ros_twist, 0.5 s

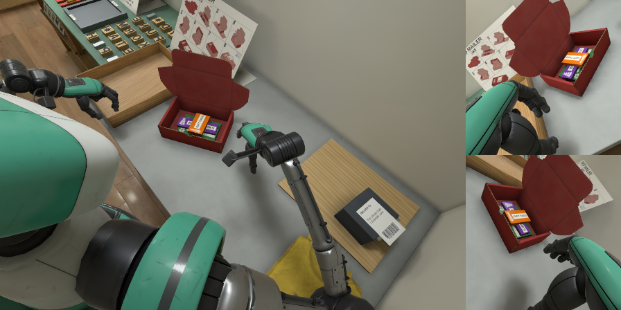R 410 -217 168, 7 5 -100, 83 56 8, 96, tips 15 -11 123, 21 105 124, 4 105 125, -13 105 121, -28 104 103. L 414 236 165, 7 -10 -99, -84 53 -11, 38, tips 15 -20 125, 23 -73 126, 7 -73 125, -10 -40 67, -21 -39 60. Base. Camera 47 -263 734, 51 12 -85, 30 -95 4

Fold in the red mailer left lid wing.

right_twist: {linear: {x: 0.090, y: 0.189, z: -0.059}, angular: {x: -0.03, y: 0.13, z: -0.56}}
right_gripper: {position: 0.058}
right_thumb: {thumb_x: 0.000, thumb_y: 0.043, thumb_z: 0.001}
right_index: {index_x: 0.000, index_y: -0.044, index_z: 0.003}
right_middle: {middle_x: 0.000, middle_y: -0.044, middle_z: 0.000}
right_ring: {ring_x: 0.000, ring_y: -0.048, ring_z: 0.000}
right_little: {little_x: 0.002, little_y: -0.028, little_z: 0.013}
left_twist: {linear: {x: 0.175, y: -0.023, z: -0.020}, angular: {x: -0.92, y: 0.30, z: 0.65}}
left_gripper: {position: 0.071}
left_thumb: {thumb_x: 0.000, thumb_y: 0.032, thumb_z: 0.000}
left_index: {index_x: 0.000, index_y: -0.034, index_z: 0.000}
left_middle: {middle_x: 0.000, middle_y: -0.033, middle_z: 0.000}
left_ring: {ring_x: 0.000, ring_y: 0.000, ring_z: 0.000}
left_little: {little_x: 0.000, little_y: 0.000, little_z: 0.000}
cmd_vel: {linear: {x: 0.000, y: 0.000}, angular: {z: 0.000}}
